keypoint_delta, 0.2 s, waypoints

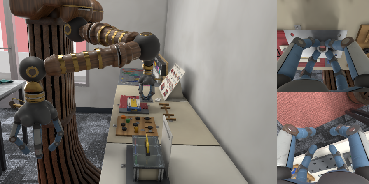R -326 446 728, 0 100 0, 93 0 37, 60, tips 0 -40 179, 40 0 179, 0 40 179, -40 0 179. L 87 539 1655, 1 100 0, 74 -1 -67, 26, tips 0 23 178, 24 -1 179, 0 -23 178, -22 0 178. Base. Camera 644, 2 29 96, 100 -5 0

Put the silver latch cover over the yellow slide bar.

R500500500504500502496500498t500500500i500500501m500500501r500500501 L464494531486500512508499492t500484492i476501487m500522488r520500489 B500500500
